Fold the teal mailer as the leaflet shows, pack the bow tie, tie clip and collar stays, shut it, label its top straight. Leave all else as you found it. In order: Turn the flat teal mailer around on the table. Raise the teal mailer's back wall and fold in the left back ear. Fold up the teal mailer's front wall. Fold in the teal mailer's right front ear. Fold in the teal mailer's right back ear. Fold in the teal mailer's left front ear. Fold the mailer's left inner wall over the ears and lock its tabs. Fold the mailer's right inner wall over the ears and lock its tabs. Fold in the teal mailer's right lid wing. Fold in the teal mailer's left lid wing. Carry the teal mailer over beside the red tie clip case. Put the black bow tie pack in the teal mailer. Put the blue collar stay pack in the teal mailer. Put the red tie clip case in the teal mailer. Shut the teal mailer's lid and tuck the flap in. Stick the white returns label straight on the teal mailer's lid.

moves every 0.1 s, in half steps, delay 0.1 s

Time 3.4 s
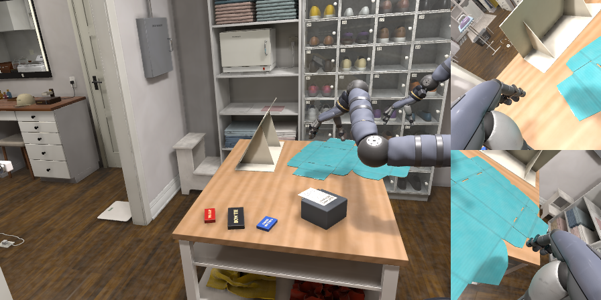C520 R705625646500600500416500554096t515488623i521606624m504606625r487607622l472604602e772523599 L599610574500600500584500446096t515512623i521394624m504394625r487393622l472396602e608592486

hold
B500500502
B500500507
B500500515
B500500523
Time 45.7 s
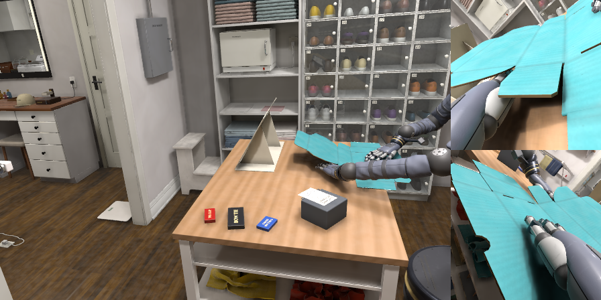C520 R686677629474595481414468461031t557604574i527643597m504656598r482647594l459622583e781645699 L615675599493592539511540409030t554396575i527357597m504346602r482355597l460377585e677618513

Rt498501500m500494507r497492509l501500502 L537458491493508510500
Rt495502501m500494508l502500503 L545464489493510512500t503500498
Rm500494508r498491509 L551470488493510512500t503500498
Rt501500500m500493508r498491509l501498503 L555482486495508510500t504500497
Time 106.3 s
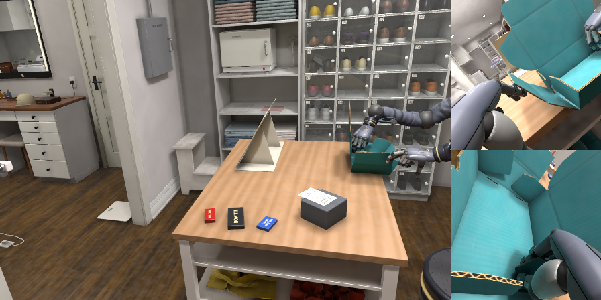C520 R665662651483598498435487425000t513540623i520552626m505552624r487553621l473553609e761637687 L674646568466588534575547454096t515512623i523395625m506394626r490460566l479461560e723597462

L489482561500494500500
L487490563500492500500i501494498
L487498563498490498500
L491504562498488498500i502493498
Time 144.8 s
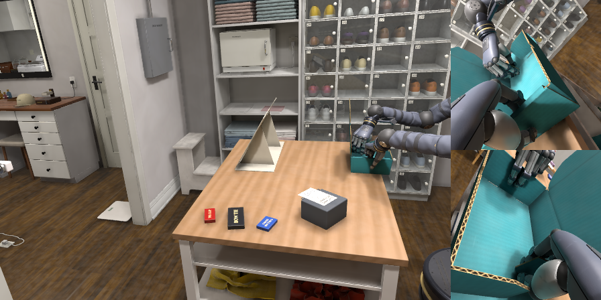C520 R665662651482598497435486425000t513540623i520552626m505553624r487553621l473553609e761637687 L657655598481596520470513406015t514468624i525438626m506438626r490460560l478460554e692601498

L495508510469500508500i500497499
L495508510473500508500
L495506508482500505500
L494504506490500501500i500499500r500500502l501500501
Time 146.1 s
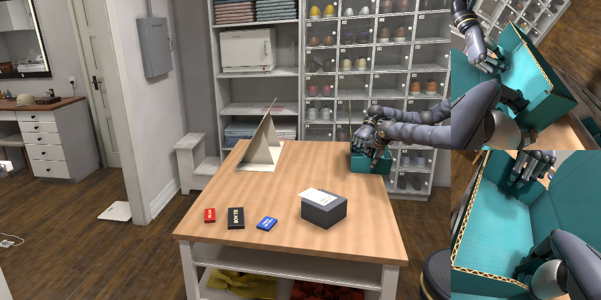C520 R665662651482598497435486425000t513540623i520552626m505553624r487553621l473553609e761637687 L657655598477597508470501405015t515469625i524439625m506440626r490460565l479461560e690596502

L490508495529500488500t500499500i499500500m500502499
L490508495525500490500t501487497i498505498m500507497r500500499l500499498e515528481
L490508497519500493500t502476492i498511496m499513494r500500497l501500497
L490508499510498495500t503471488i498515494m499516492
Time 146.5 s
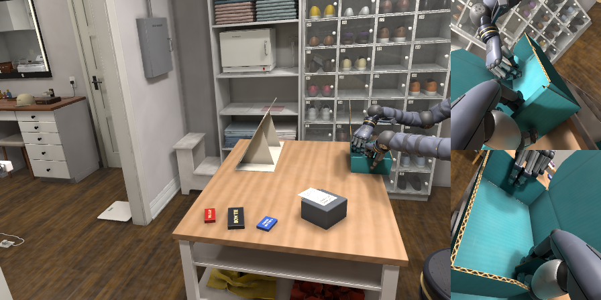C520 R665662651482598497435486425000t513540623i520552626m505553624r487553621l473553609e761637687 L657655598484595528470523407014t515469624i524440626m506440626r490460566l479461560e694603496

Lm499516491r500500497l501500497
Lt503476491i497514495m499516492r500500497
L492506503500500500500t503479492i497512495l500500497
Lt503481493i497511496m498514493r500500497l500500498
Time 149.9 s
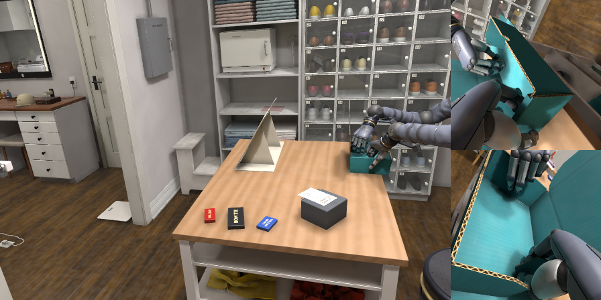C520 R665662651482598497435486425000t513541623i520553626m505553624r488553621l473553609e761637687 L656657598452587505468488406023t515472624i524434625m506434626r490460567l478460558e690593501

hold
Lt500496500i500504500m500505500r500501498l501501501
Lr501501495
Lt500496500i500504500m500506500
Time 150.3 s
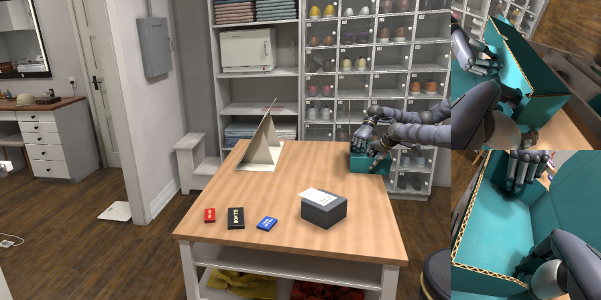C520 R665662651482598497435486425000t513541623i520552626m505553624r488553621l473553609e761637687 L656657598452587505468488406019t515470624i524436625m506437626r489459571l479461559e690593501

Lt500501500i499500500m500506500
Lm500506500
Lt501492498i499503499m500503498r500501497
L492506499t502480493i499509497m500507495r500500497l500500498
Lt503470488i498514495m499512492r500500497
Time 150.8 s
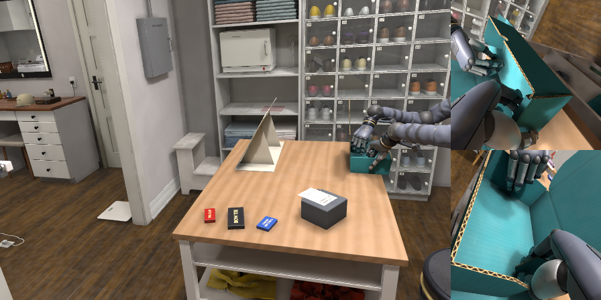C520 R665662651482598497435486425000t513541623i520553626m505553624r488553621l473553609e761637687 L656657599452588505468487406016t515470624i523437625m506441626r490459567l479461560e690593501

Lt503471488m499513493r500500497l501500497
Lr500500497
Lr500500497l501499497
Lr500500497
L492504499502500498500r500500497l500500498
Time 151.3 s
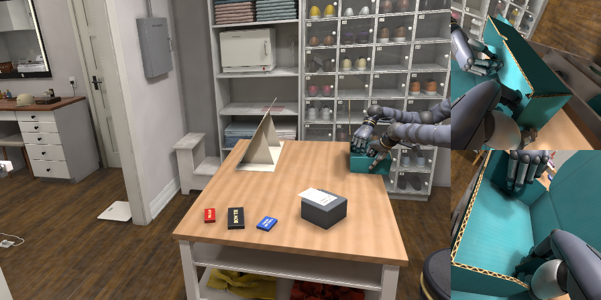C520 R665662651482598497435486425000t513541623i520552626m505553624r488553621l473553609e761637687 L656657599452588504468487406012t515467624i523440624m506442625r490457565l479461556e690593501

L492504497508500497500r500500497l500500498
L492504495514500495500
L491504491521500492500r500500498l500499498
L489502487525498490500i499511496r500500498l500499498
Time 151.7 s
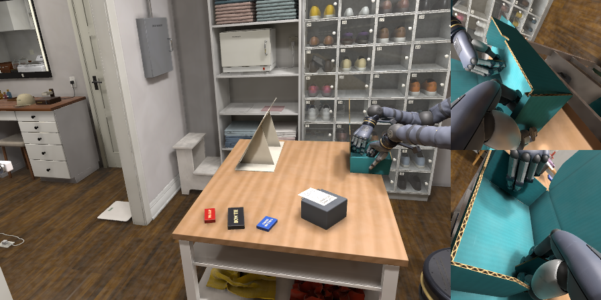C520 R665662651482598497435486425000t513541623i520553626m505553624r488553621l473553609e761637687 L656657598453588509467492406011t515467624i523440624m506442625r490455562l479461554e690594499

L489502485527498490500r500500499
L489504485529498488500r500501499l500499499
L489504487529498488500t502473489i498513495m500515492r500501499
L489506487527498490500m499516492l500499499
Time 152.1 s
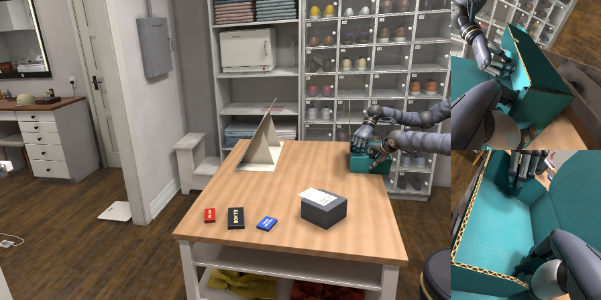C520 R665662651482598497435486425000t513541623i520553626m505553624r488553621l473553609e761637687 L656657598459588524467510406010t515465623i523440625m506441626r489453561l479460552e694598493

L489506487527498490500i498514495m499517491
L489504487527498490500
L489504489523498490500t503475490m499519490
L489502491519498491500
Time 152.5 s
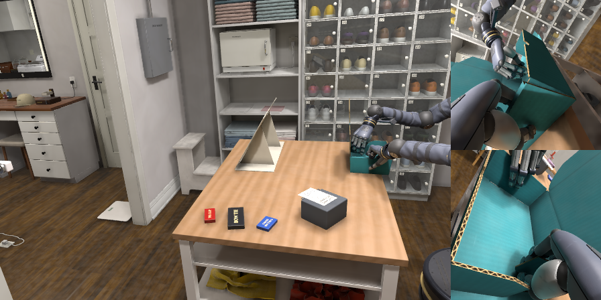C520 R665662651482598497435486425000t513541623i520553626m505553624r488553621l473553609e761637687 L655657597464584540468529410009t515463623i524439625m508439627r489453560l479459551e699607489

R502548506 L491502491t503477490i497515494m496521488
hold
hold
Lt504478491
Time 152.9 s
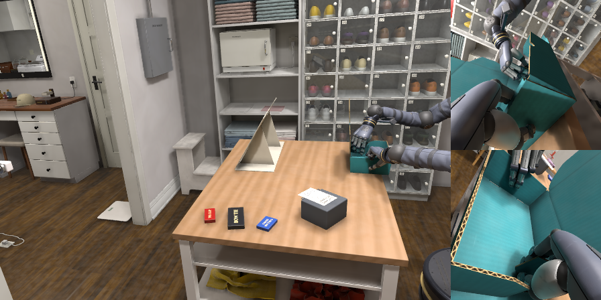C520 R665662651482598497435486425000t513541623i520553626m505553624r488553621l473553609e761637687 L655657597467582546470537412009t514462623i524439625m508438627r489454560l479459551e701611488

R500544506503502492500 L490502497
R500538504507504492500 L490502499e500496498
R500532502510506495500 L492502501e498494500
R500524502512508495500 L492504505t505478490m497522487
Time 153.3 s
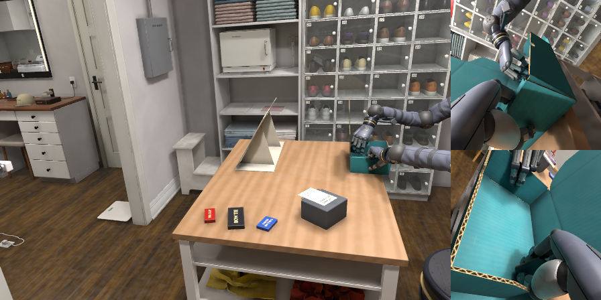C520 R665661650483598500434489425000t514540623i521552626m505552624r488553621l473553609e761637687 L655657597467582546470537412009t514463623i524440625m508438627r489454560l479459551e701611488

R498518502514508497500 L491504507
R498510502514506497500 L491504507
R498504502514506499500 L493504508
R498498502514504499500 Lt505476490r500501499
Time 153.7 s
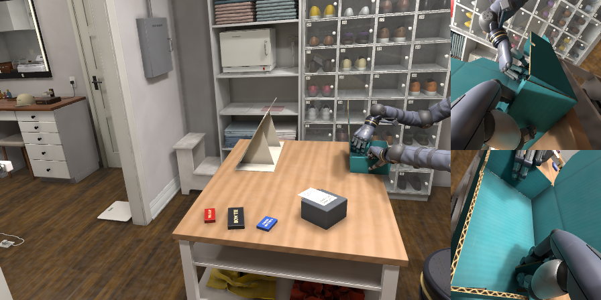C520 R665661650483598511431496428000t514540623i521552626m505552624r487553621l472553609e760636687 L655657597466582546470537412009t515464623i524441625m510440627r489454559l479459551e701610488

R503498508508490501500
R507498515504474500500t505527487i499484492l502498500
R511502517500468500500
R511502517500466500500
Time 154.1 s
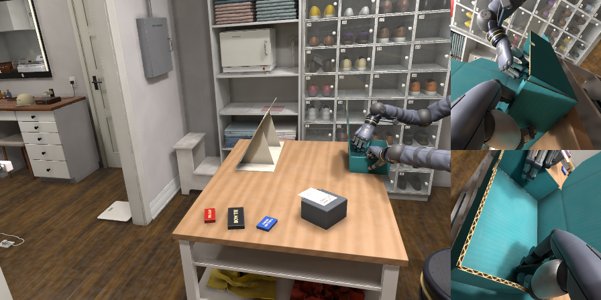C520 R666660652482597514440500420000t514540623i519552626m505553624r487553621l472553610e759635689 L655657598466582546470537412009t515464623i524441625m510440626r489454559l479459551e701610488

R509500519500466500500
R506500521500466500500 Lt506476490i497512495m494521487r500501499
R506502521500472498500
R505502516498478498500
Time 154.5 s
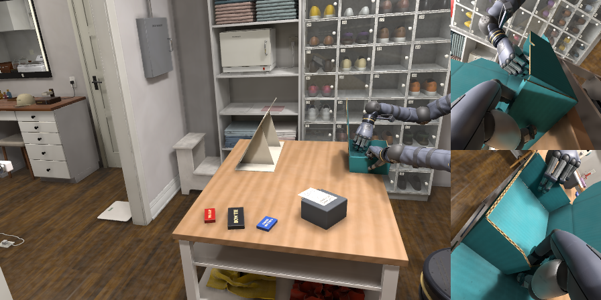C520 R668661656478597509462500407000t513540623i518552625m505553624r487553621l472553610e759632691 L655657598466582546470537412009t515464623i524441625m510440626r489454559l479459551e700610488

R503502510498488500500
hold
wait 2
Rt502514495i501491497m500497499r500498499l501498499 Lt507476490m495522486
Rt501500500i500499500m500499500r500499500l500500501
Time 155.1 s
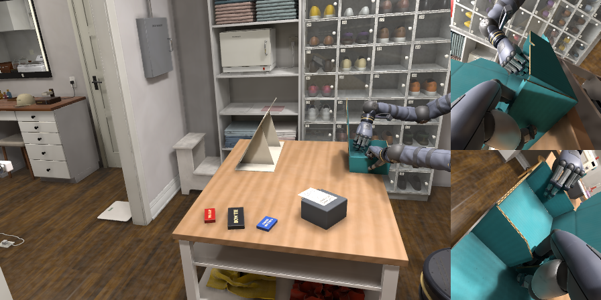C520 R669660657478597507470500405000t513540623i518552625m505553624r487554621l472553610e758631692 L655657598466582546470537412009t516464623i524441625m510440626r489454559l479459551e700610489

R500500502t500499500i500501500m500501500r500502500l500502500
Rt500498500i499504500m500503500r500503500l500502500 L496504502t508476490m498521487
Rt500498500i499506501m500504500r500504500l502500499
Rt501493500i499511500m500508500r500508500l501512499
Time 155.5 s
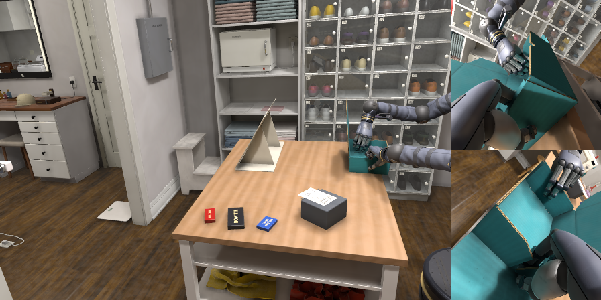C520 R669660657478597507469500405002t513537624i518553625m505554624r487555621l471555610e758631692 L655657598467582546470537412009t515464623i524441625m506440626r490454559l479459551e700610489

Rt502486500i501513500m500512500r500514500l502520499
Rt502489501i502511500m500511501l500516499
Ri502508500m500509501
Ri502504500
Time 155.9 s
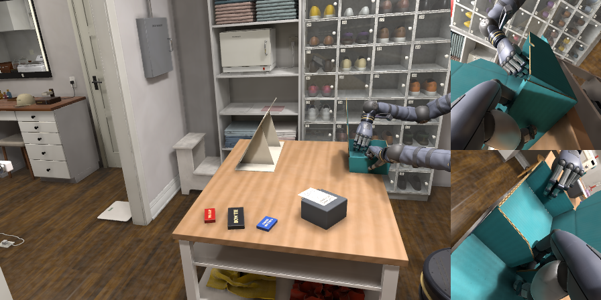C520 R669660657478597507469500405025t514526624i519567626m505566624r487568621l473572609e758631692 L655657598467582546470537412009t515464623i524441625m505440626r490454559l479459551e700610489

Rm499502500
Rt500499500
hold
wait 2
Lt507477491
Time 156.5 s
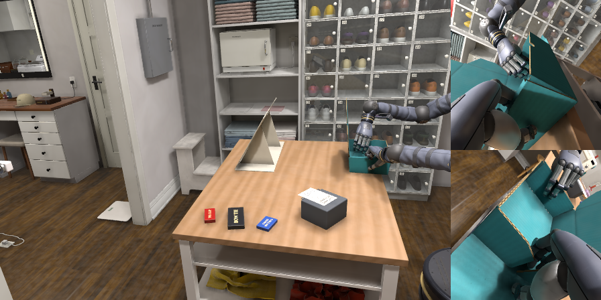C520 R669660657478597507469499405032t514523625i521570626m504570625r487570621l472573609e758631692 L655657598467582546470537412009t515464623i524441625m505440626r490454559l479459551e700610489

R500490500
R504474498
R508456499
R510442497
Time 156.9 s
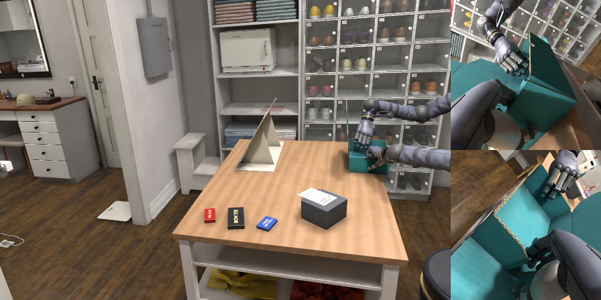C520 R670656657478597507469499405032t514523625i521570626m504570625r487570621l472573609e758630692 L655657598467582546470537412009t515464624i524441625m505440626r490454559l479459551e700610489

R512436495
R512436495
R510444497
R506460498
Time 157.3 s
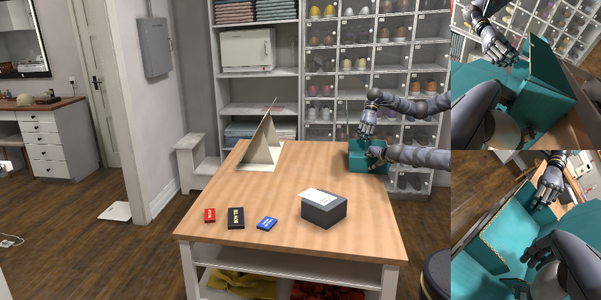C520 R672642656478597507469500405032t514523625i521570626m504570625r487570621l472573609e757626695 L655657598467582546470537412009t515464624i524441625m505440626r490454559l479459551e700610489

R502478498
R500492500
hold
hold
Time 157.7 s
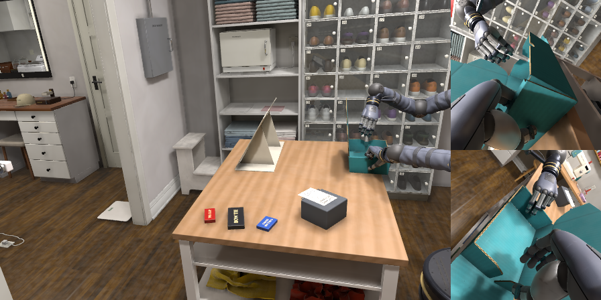C520 R673638656478597507469499405032t514523625i521570626m504570625r487570621l472573609e756624696 L655657598467582546470537412009t515464624i524441625m505440626r490454559l479459551e700610489

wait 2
R500502500
R502500500
hold
Lt506477491i498513495m500522486
hold
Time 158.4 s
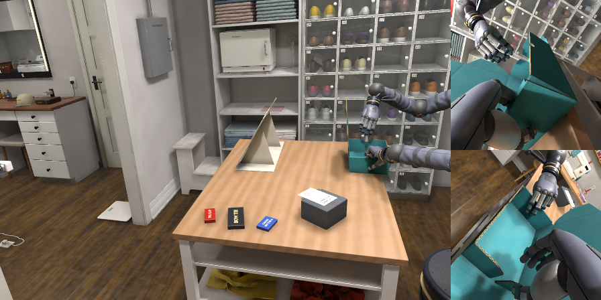C520 R674638656478597507469499405032t514523625i521570626m504570625r487570621l472573609e757624696 L655657598467582546470537412009t515464624i524441625m505440626r490454559l479459551e700610489

hold
Rt502501500i501502500m500501500
Rt523511499i501514501m500510503r500503501l500501500
Rt546531488i503546492m500531504r499516503l498508500
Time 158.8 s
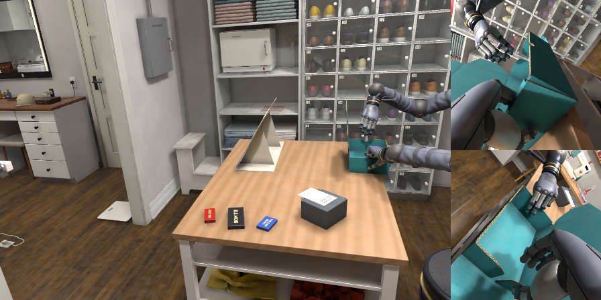C520 R674638656478597507469499405032t515523625i521571626m504570625r487570621l472573609e757624696 L654657598467582546470537412009t516464624i525442625m507440626r490455558l479459551e700610489

Rt550550472i504557482m500562492r497545497l494520497
Rt529561458i505554473m501564481r496561484l490538486
Rt497555459i503528481m501545479r497554475l491538481
Rt487534474r499528482l494529481
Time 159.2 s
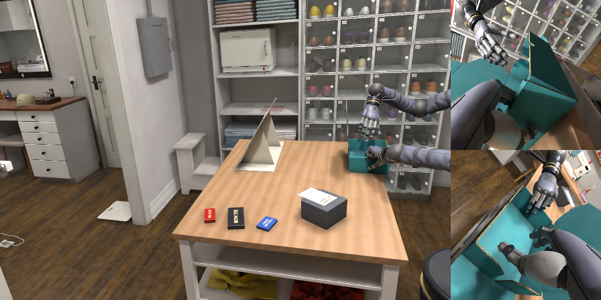C520 R674638656478597507469499405044t571569601i525628611m504628622r484612620l467593606e757624696 L654657598467582546470537412009t516464624i525442625m507440626r490455558l479459551e700610489

Rt491514488i501506493m500510491r500510491l498513489
Rt493504498m500507493r499506494l499506494
R498502498i500504496l499502497
R499508492500504498500m500503497l499502497
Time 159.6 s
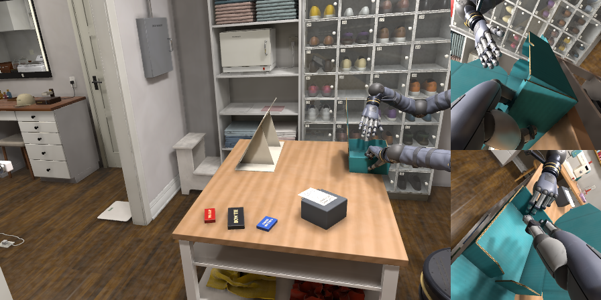C520 R674638656478597507469499405029t559602574i527642598m504650605r483642601l461622587e757624696 L654657598467582546470537412009t516464624i525442625m507440626r490455558l479459551e700610489

R497518482498508498500l499500500
R497530466494514496500t500501499l500499501
R496540454492518493500l500499500
R494548445490520493500l500501499
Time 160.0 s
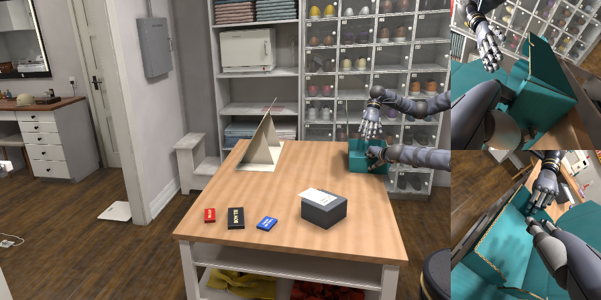C520 R674642651480598506463499407030t555603575i527643597m504653602r482645597l460622587e757626694 L654657598467582546470537412009t515464624i525442625m507440626r490455558l479459551e700610489

R494554441490522495500l500502497 Lt507478491m498523485r500501499
R495554439490524495500
R494552441488524493500l500502498
R496552444488522493500l500502498 L498506502
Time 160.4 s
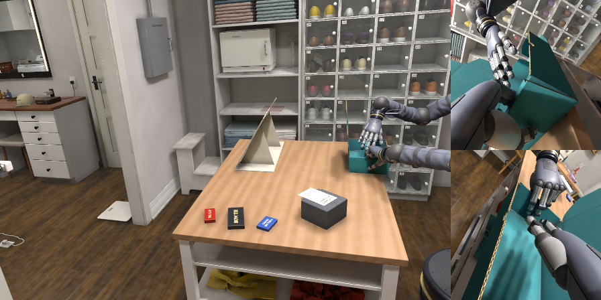C520 R673653639486599502448494415029t555604574i526643597m504653602r482645597l460622587e757634688 L654656598467582546470537412009t516465624i525442625m506440626r490455558l479459551e700610489

R496552452490518495500
R497550464492510501500l500501498
R496546474494504504500l499501498
R498542480496502504500
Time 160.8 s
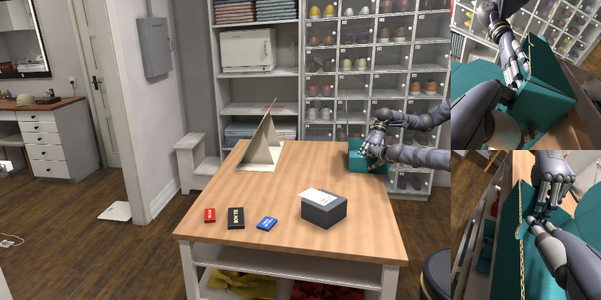C520 R672664628488599496437490423029t555604574i526643597m504653602r482645597l460623585e759641681 L654656598467582546470537412009t516465624i525442625m505440626r490455558l479459551e700610489

R495532482496500504500l500501499
R495520486
R495508490l500502498
Rl499502498
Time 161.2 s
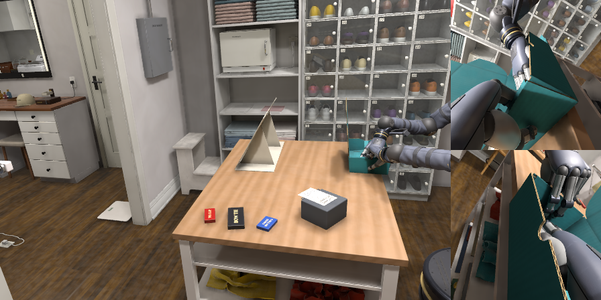C520 R671670624486599493437486423029t555604574i526643597m504653602r482645597l460623586e761644678 L654656598467582546470537412009t516465624i525442625m505441626r490455558l479459551e700610489

hold
hold
hold
R498502500l500499501
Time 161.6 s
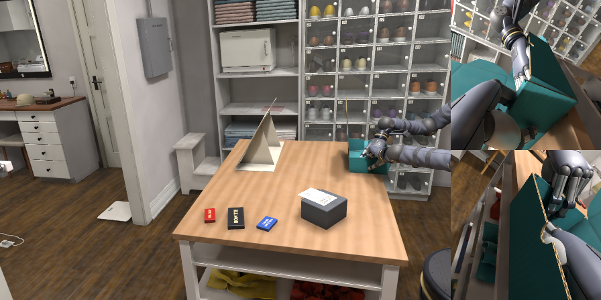C520 R671671623486599493437486423029t555604574i526643597m504653602r482645597l460624584e761644678 L654656598467582546470537412009t516465624i525442625m505441626r490455558l479459551e700610489

R496502496
R495500492 L498504502t506477491i496513494
R493498489
R493496485 L500504504
R493496483 L499502508
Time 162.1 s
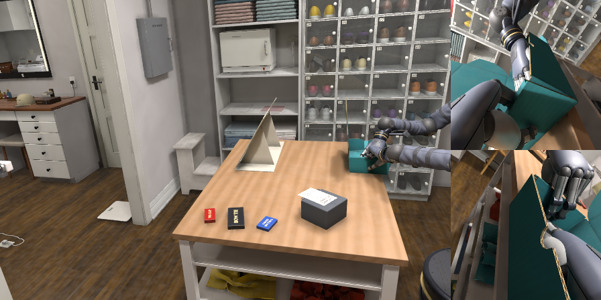C520 R670671622486599493437486423029t555604574i526643597m504652603r482645597l460623585e760644677 L654656598467582546470537412009t515465624i523442625m505441626r490455558l479459551e700610489

R493496483m500502498 Li499510496m500520486
R493496481 L501502508t505477491i500507497m500518487r500501499
R494496479 L501502510
R492496475i502503497 L503502512
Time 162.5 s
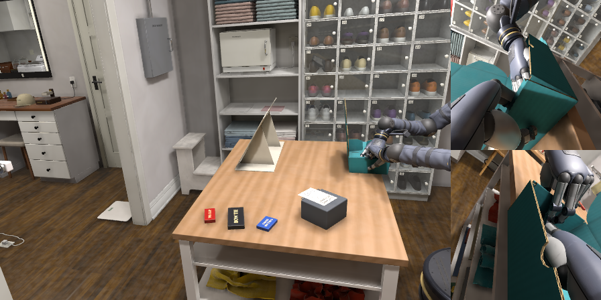C520 R669669620486599493437485424026t555604574i525641600m503650606r482645597l460623585e759644676 L654656598466583545470536412005t516466624i522446623m505445624r490455558l479459551e700610489

R492494473m502505494 L505502514
R492494471 L507502517t505474491i499505498m499516489r500501499
R494496473i504506494m504507492 L509502517
R496498476i505509491m505511489 Lt503470487i499505498m500509495r500501499
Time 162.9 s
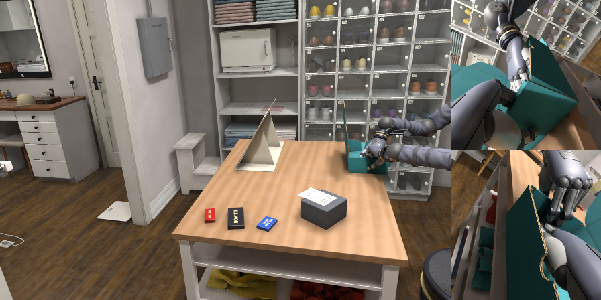C520 R668668618485599493436485425021t555604574i523636605m502645610r482645597l460623585e757644675 L654656598466583545471536411006t515468624i523448622m506447623r490456557l479459551e700609489

R496500478i506510489m506513487 L511502517
R496500478504494498500i507511488m506514485
Ri508512486m507513485 Lm498509495
Ri508512486m507514484
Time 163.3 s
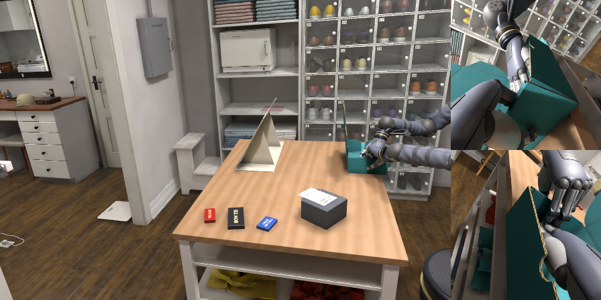C520 R668668618485599493435485425022t555604574i523636605m502645610r482645597l460623585e757644674 L653656598465583544471536411006t514468624i522449622m507447624r490457557l479459551e700609489

R498498478i509513485m508515482 Lt504471489i499503498m498508495
R499498486i509513484m508516481 L511502517t504475491i500501499m500506496
R500498496i509513483m508515481 L509502517t504477493m500505497
R501498508502490500500i509511484m508514481 L507504515502502498500t504479493i500499500m500504497
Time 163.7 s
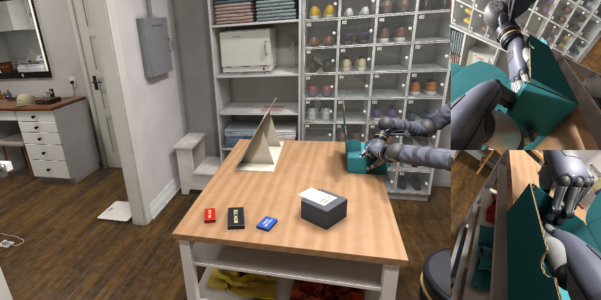C520 R668669618486599494435486425025t555604574i525640601m503649606r482645597l460623585e757644674 L653656598465583544471536411006t513469624i522449622m506447624r490457556l479459551e700609489

R503494518500488502500i508510484m507512482 L505504510502500498500t503480494m499503498
R504488526500490500500m506510483 L501504508500498498500t503482495
R503478534502492500500i503507488m505508486 L498506504t502485496m500506497
R503456540504494498500i501504492m503505492 L496506498500498498500t501487496i500504499m500506497
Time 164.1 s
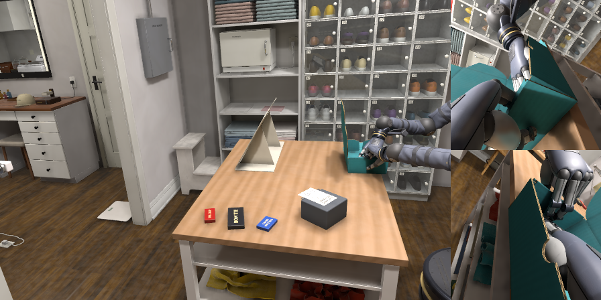C520 R669669623487599494438487423036t555604574i534649589m507661593r482645597l460623585e758643677 L653656599466583544472536411006t515466624i522445623m506444625r490456557l479459551e700609489

R508438547506498496500m502503494 L494506496496498498500t500489497
R522436556i498502496 L496506500486500493500m500507496
R537450565502502498500i493496508m497493511 L496504502475502488500
R543458569500504498500i493494511m495490515 L496506502469502484500e465450535
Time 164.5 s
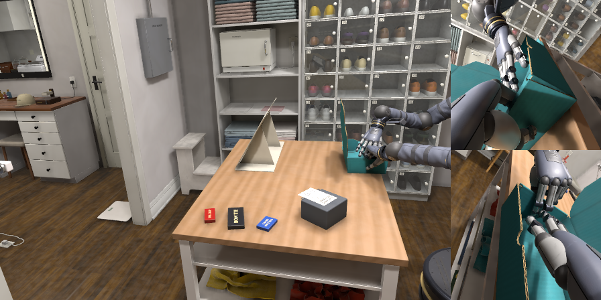C520 R672658633489599498439491421039t555604574i535653582m510664585r482645597l460623585e758637685 L653656598467585540473533409006t515465624i523444624m506443625r490457557l479459551e698607490

R545462572500506498500i494494510m495491514 L496506502467504483500
R545462572502506498500i497494508m497495507 L496508502465504483500
R545462570502504498500i499496505 L496510502465504483500
R545468572500504498500 L494512500467502483500
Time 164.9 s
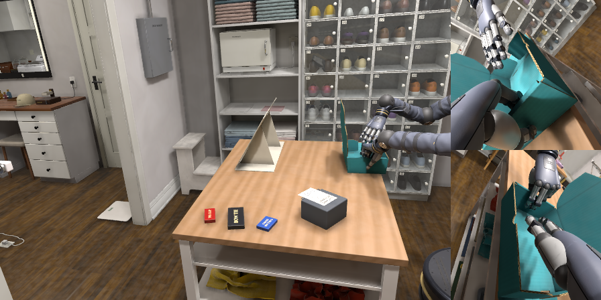C520 R682649649489599499436492423031t555604574i527646594m505655601r482645597l460623585e768633695 L653656599477595520473514405006t515464624i523444624m507444624r490457555l478459550e691597499

R542474575500504498500 L494514500471502484500
R540482579500504498500 L496520498481502487500t500491497i499506498m499505498
R536488579500504498500 L496526494
R530494575500504498500 L497532492499500492500
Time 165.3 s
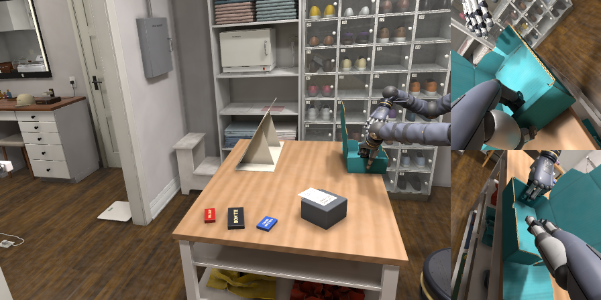C520 R692643665490599499434493425030t555604574i527644597m504654602r482645597l460623585e779628705 L652656599485599503472498404005t515465624i523444624m507445623r490457554l478459550e687593508

R525496566500504498500 L497538492501500490500t502487495i499501499m500503499
R514500547 L497544492
R506502529 L497546492499500492500
R497502514 L497546492
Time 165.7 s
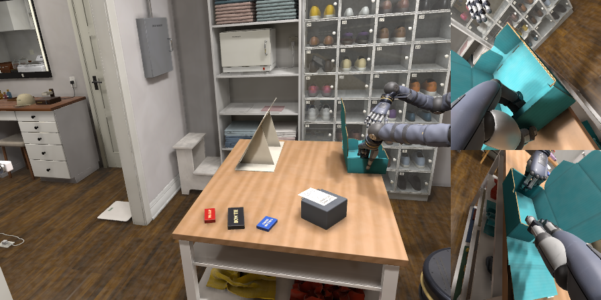C520 R699641679490599499432492427029t555604574i527644597m504654602r482645597l460623585e789624709 L652657599486599504472500404005t515466624i523445624m506446622r490457553l478459550e687594508

hold
hold
hold
hold
hold
